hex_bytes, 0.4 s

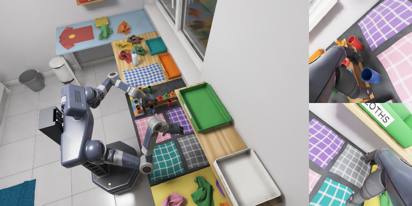R 55 1066 496, 0 100 0, 96 0 29, 96, tips 15 -12 123, 21 106 124, 4 106 125, -13 107 122, -28 104 102. L -101 1222 818, -1 100 0, -96 -1 -29, 65, tips 14 -7 124, 24 -87 126, 7 -87 125, -10 -40 66, -22 -39 59. Base. Camera 1338, -5 82 57, 100 6 0

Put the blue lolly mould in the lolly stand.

8008008008008008000008008008008008008008008008008008008008008008008087D39C781680980152F800800800800800800800800800800800800800800800800800800
